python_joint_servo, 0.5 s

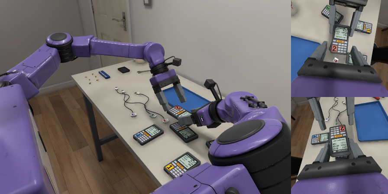R joints 110 13 48 68 24 -59 103, 585 58 871, -9 81 -57, 99 11 0, 60. L joints 111 45 66 86 117 69 -77, 578 126 894, 6 -60 -80, -100 -9 -1, 76. Torso joints 610. Camera 154 -362 1299, 45 74 -50, 84 -54 -4
right.servo_j([1.928, 0.235, 0.842, 1.186, 0.412, -1.028, 1.800])
right.gripper.move(0.060)
left.servo_j([1.943, 0.781, 1.151, 1.509, 2.048, 1.211, -1.341])
left.gripper.move(0.076)
torso.move(0.610)

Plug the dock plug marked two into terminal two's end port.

right.servo_j([1.937, 0.292, 0.828, 1.205, 0.415, -1.065, 1.786])
right.gripper.move(0.049)
left.servo_j([1.808, 0.763, 1.137, 1.284, 2.062, 1.497, -1.949])
